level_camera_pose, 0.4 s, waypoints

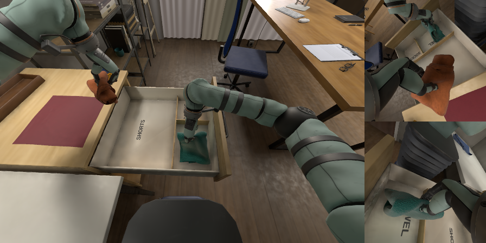R 44 471 219, 16 98 10, -44 16 -88, 3, tips 5 28 104, 18 40 105, 5 47 107. L -263 290 336, -46 88 -8, -87 -47 -15, 7, tips 19 -19 105, 18 -40 105, 3 -37 105. Base. Head 0 42. Camera 1232, 0 84 54, 100 0 0
R511618305516598510456516412003t500500500i500500500m500500500 L434572334454588492413453485007t500500500i500500500m500500500 B500500500 E500500

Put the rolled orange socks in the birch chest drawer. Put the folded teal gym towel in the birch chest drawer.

R513637323515599506456512411000t510532485i498481489m500486492 L434572334454588492413453485000t497466487i497521488m502510493
